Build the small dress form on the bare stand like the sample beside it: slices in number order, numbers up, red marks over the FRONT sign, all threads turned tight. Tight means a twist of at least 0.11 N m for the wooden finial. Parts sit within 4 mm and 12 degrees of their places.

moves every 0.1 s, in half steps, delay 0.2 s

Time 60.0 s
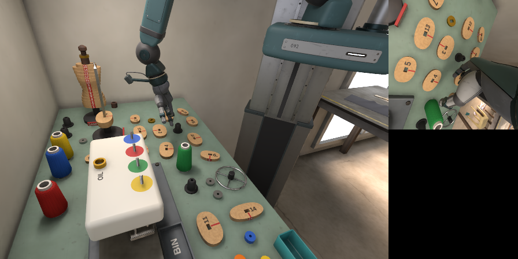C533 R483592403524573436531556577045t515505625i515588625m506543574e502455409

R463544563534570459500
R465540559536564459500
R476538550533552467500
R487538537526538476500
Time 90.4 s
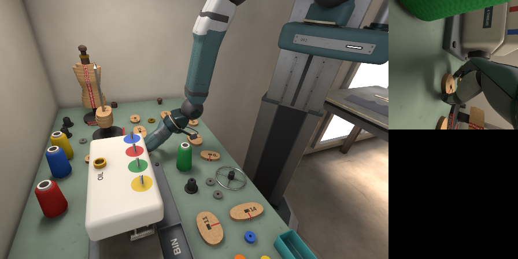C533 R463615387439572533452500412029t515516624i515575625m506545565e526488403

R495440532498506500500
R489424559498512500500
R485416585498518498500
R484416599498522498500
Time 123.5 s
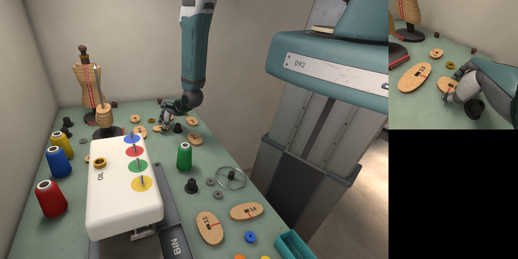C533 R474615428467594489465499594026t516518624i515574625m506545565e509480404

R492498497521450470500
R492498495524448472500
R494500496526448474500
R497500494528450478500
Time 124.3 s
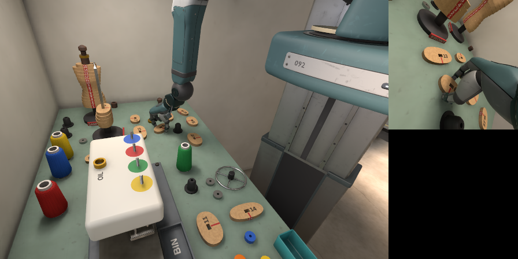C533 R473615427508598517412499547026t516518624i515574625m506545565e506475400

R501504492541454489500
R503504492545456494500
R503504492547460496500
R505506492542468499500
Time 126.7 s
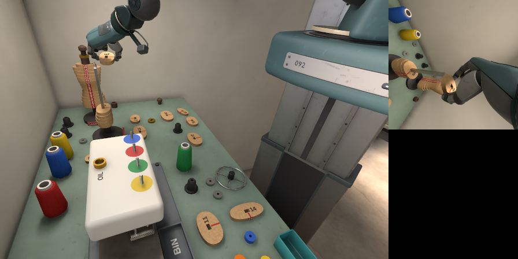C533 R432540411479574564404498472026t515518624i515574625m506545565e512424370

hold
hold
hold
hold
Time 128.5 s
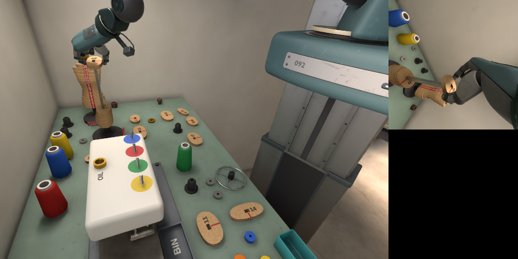C533 R425545409479575563405499468026t515518624i515574625m506545565e507429369

R500528500
R500536502
R500558500500500500500
R500582500
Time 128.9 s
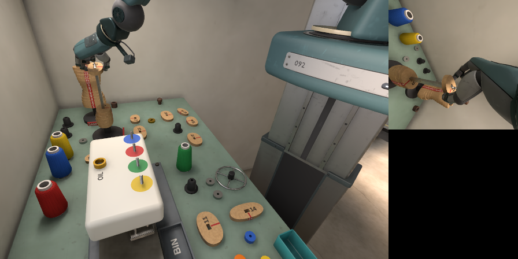C533 R425550409479575563405499468026t515518624i515573625m506545565e505432370

R500598500
R500602500
R500594498
R500582498
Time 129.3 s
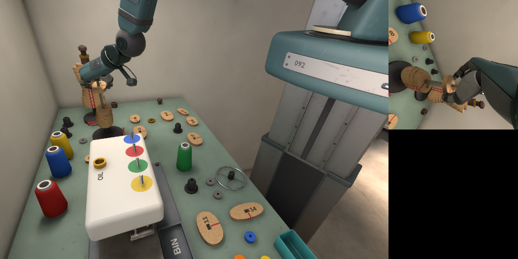C533 R425568409479575563405500469026t515518624i515573625m506545565e498444373

R500556498
R500534498t500505499i501495499
R500514498t500502500i500498500
Rt500499500i500501500
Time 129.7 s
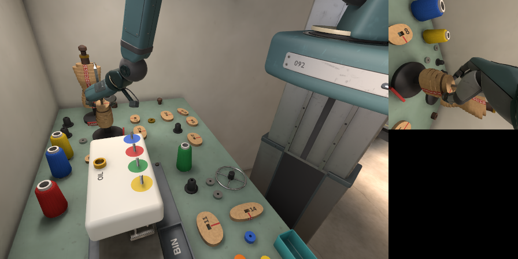C533 R425583409479575563405499469026t515518624i515574625m506545565e493459375

R500502500t500497500i500503500
Rt500495500i500505500
R500500500t500494500i500507500m500499504
Rt500497500i500505500m500499507
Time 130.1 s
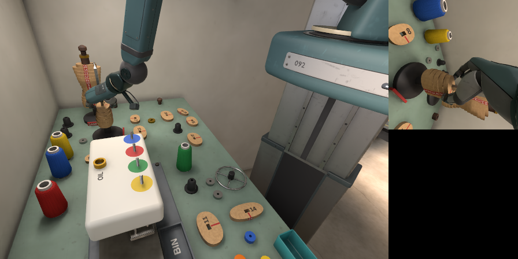C533 R425584409479575563405499469029t515516624i515576625m506545565e493460375

Rm500499507
Rm500500505
Rm500500503
Rm500500502
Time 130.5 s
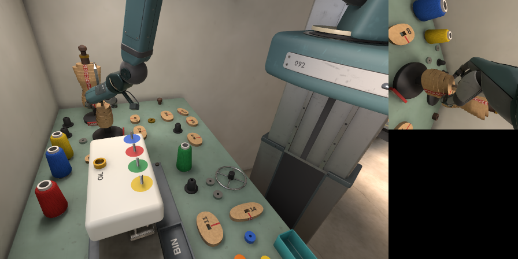C533 R425584409479575563405499468035t515512624i515581625m506544571e493460375

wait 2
R507482485500498502500
R519468469501496508500t500494500i500506500
R539476471509500531500t500489500i500511500
R559498487513508557500
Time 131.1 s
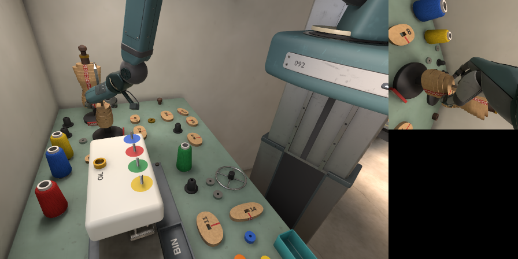C533 R425583408478575563405499468035t515512624i515581625m506544574e493459374

R573522516504518573500
R577538542490526575500i500502500
R563552565466530565500
R540560580446532550500
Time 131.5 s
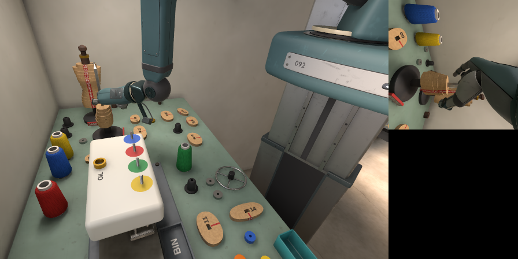C533 R435581405458560568409468472051t515502624i515592625m506544574e492467376

R511558587431530532500
R493554588424528520500
R487546583421530512500
R488538577419532505500
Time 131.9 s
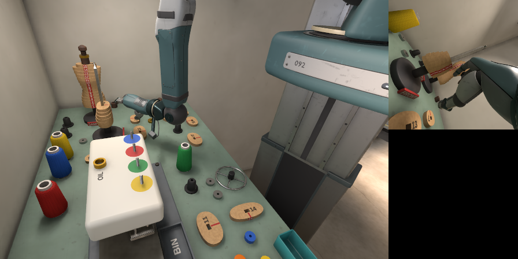C533 R443592420450565557425434510052t515501624i515592625m506544574e496487387

R490528571420536501500
R497524564422538500500
R503518558424542498500
R510518551430544494500
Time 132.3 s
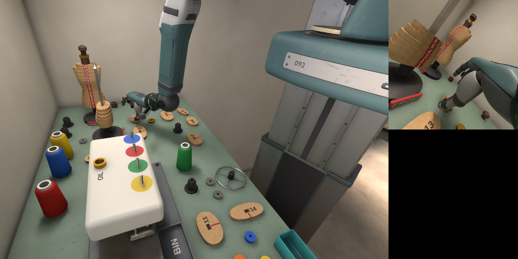C533 R440602434455586524438451561052t515501624i515592625m506544574e501485394

R513524537444538493500
R514528525460530495500
R509520513478516496500
R505508506492506497500
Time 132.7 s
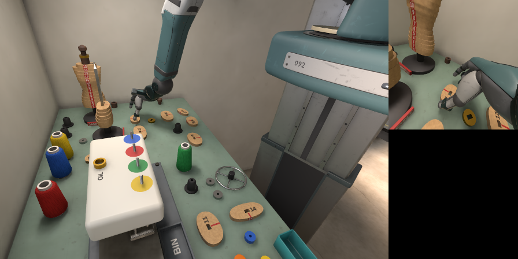C533 R441606443459591492461490592052t515501624i515592625m506544574e505483399

hold
hold
hold
hold
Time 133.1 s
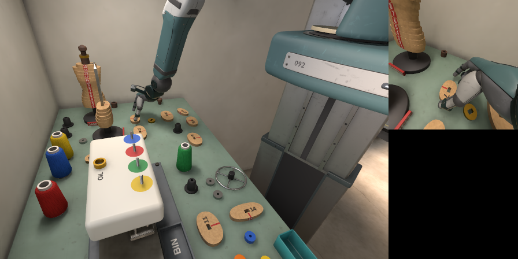C533 R443609445459590486468500595052t515501624i515592625m506544574e505484400

R500512500
R500524500t500506500i500495500
R500528500
R500524500t500506500i500495500
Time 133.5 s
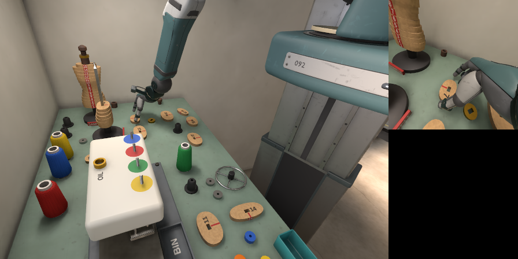C533 R443611445459590486468500595052t515501624i515592625m506544574e506485400

R500514500t500505500i500495500
Rt500505500i500495500
Rt500505500i500495500
Rt500503500i500497500
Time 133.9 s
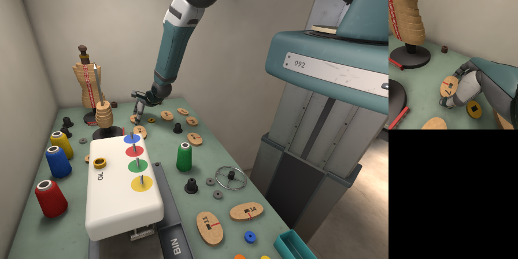C533 R443615445459590486468500595043t515507624i515586625m506544574e506490399

Rt501504500i501497500m500500498
Rt501505500i501496500m500500497
hold
R500500502503492492500t500505500i500496500m500500497
R498498502507484485500
R496498500509480483500
R496498500509478483500
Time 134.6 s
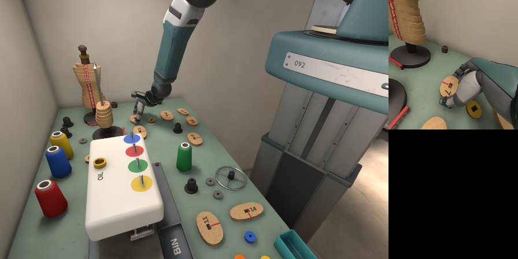C533 R443615445462591486466500594042t516508624i515585625m506544571e506490399

R496498498509478483500
R496500498509478483500
R496500498509478483500
R496500498509476485500
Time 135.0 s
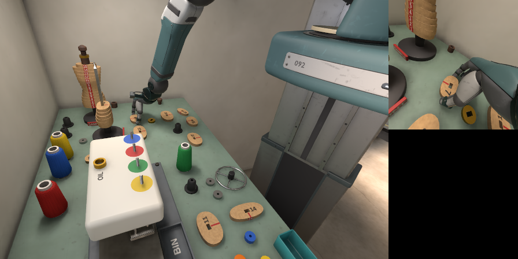C533 R442615445476596487452499588042t515508624i515585625m506544569e505489399

R496498500511476485500
R498498498511476487500
R498500498511476487500
R498500498511476487500
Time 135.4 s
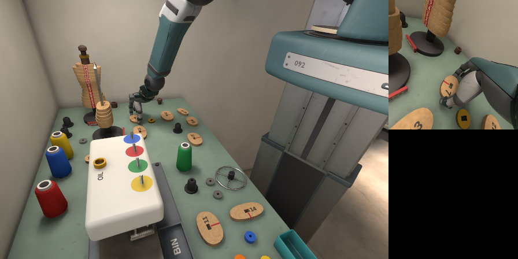C533 R442615445489599491438500578042t515508624i515585625m506544569e505489398

R496500498513476489500
R496500498513476491500
R498500498513476489500
R500500496513476489500
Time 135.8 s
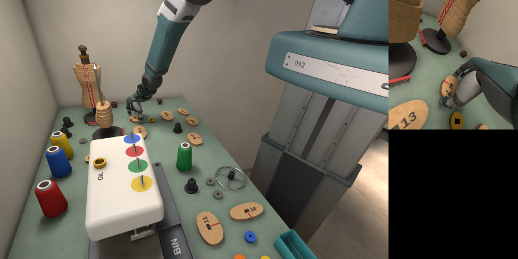C533 R442615445499600499425500566042t515508624i515585625m506544569e504489398

R498500496515476491500
R498500496515476493500
R498500496515476493500
R500500496517476493500
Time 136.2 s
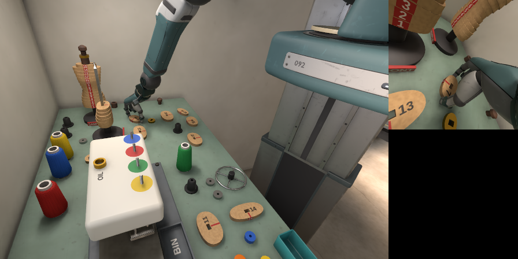C533 R442615444506599509414500552042t515508624i515585625m506544569e503489397

R500500496517476493500
R500500496517478493500
R500502498517478493500
R500502498518478496500
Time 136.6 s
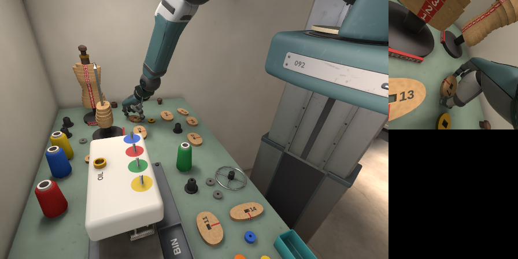C533 R442615444508597522407500536042t515508624i515585625m506544569e503488396

R500502496520478496500
R500502496520478496500
R502502496520480496500
R502502496520480498500
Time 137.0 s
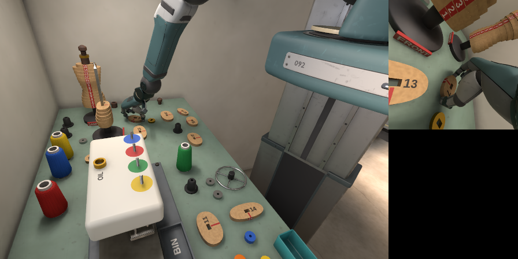C533 R442615444507593536402500520042t515508624i515585625m506544569e502488395

R502502494522480500500
R502502494522480500500
R502502496524482500500
R502504496524482500500
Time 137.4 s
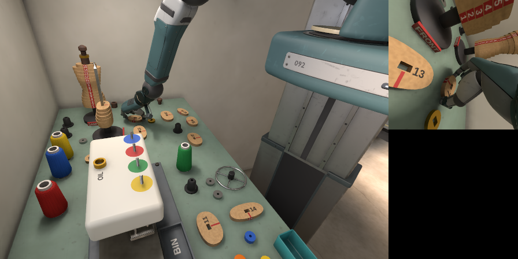C533 R442615444503586551400500506042t515508624i515585625m506544569e502489394

R502504496524484502500
R502502498524486502500
R502504498526486502500
R502504498524488504500t499503500i500497500m500500499
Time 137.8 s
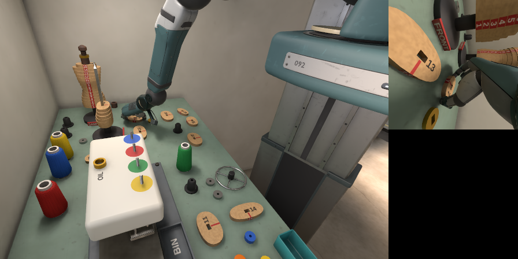C533 R442615443495576565400500493041t515508624i515585625m506544569e501492394

R502502498516492503500t500501500i500499500
Rt500499500i500501500m500500501
Rt500496500i500503500m500500501
Rt500494500i500505500
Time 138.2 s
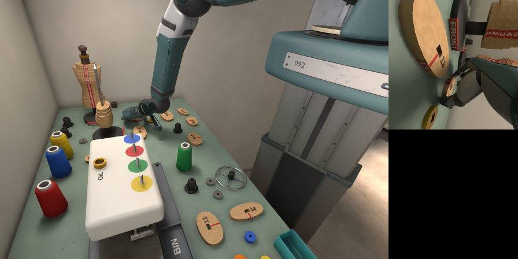C533 R442615443488565575401500484041t515508624i515585625m506544569e501495393

Rt500494500i500506500m500500502
Rt500496500i500504500m500500503
Rt500499500m500500504
hold
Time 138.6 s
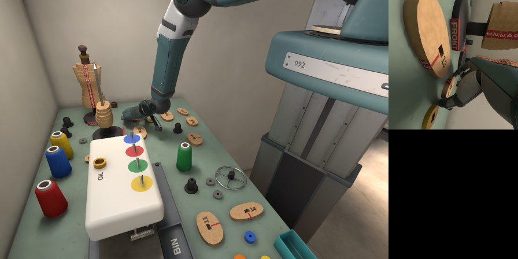C533 R442615443488564576401500484049t515503624i515590625m506544570e501496393

hold
R500488500
R500478500
R500478500496504502500
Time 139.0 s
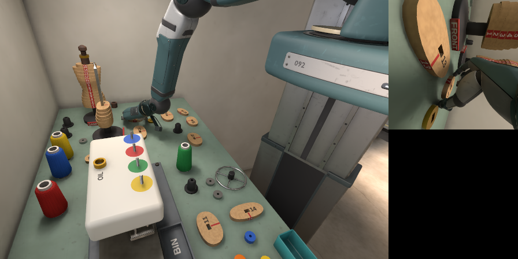C533 R442615443488564576401500484051t515502624i515592625m506544574e501496393

R502484498492506505500
R504490498489508507500
R504494500487510509500
R504494500485512511500
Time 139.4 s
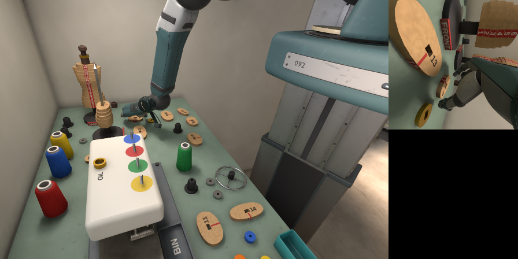C533 R442611443488566574401498486051t515502624i515592625m506544574e501491393

R504494500481514510500
R504494498477518514500
R506494499470524520500
R506492500462532527500
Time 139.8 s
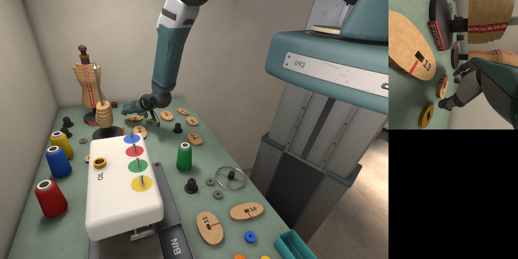C533 R443610443489573567401490496051t515502624i515592625m506544574e501489394

R506490502453540532500
R506488504445546536500
R505488508443550539500
R501488512443552539500
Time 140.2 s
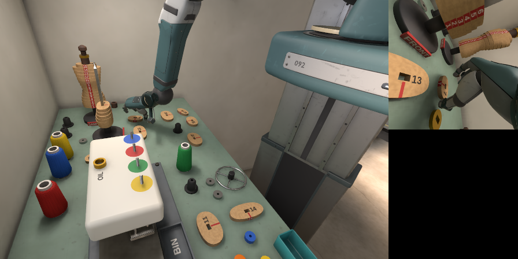C533 R444609442487587548406474523051t515502624i515592625m506544574e502486396

R499492514443552539500
R497496514443554539500
R499498512442554541500
R499502512444554542500
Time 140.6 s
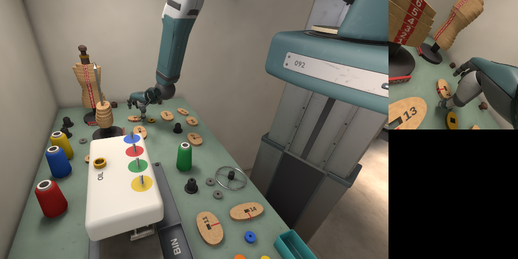C533 R444607443473595517432469566051t515502624i515592625m506544574e504484398

R499506512449552540500t500506500i500494500
R501512510455544532500
R503516508466534525500
R504512504483518515500t500505500i500495500
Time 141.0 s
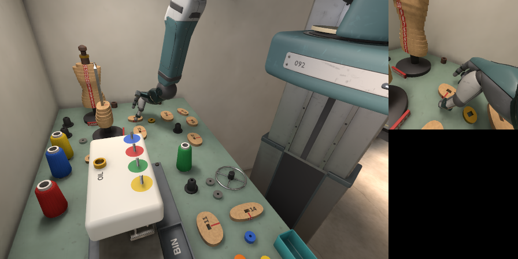C533 R443607444447585495471487595050t515503624i515591625m506544574e506486400

R502504502t500505500i500495500
R502500500500500500500t500502500i500497500
Rt500504500i500496500m500500498
R500500500t500501500i500498500m500500501
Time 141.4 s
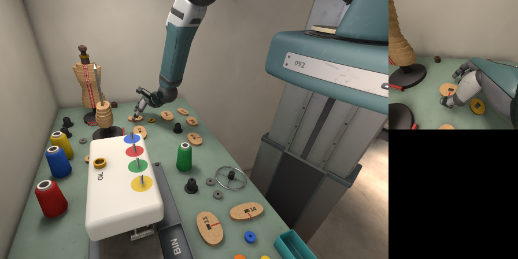C533 R443609445437577492487500599039t515510624i515583625m506544574e506489400

Rt500503500i500496500m500500498
R500506500t501500500i500501500m500500501
R500518500500498496500
R500526500t500504500i500495500
R500524502i500495500
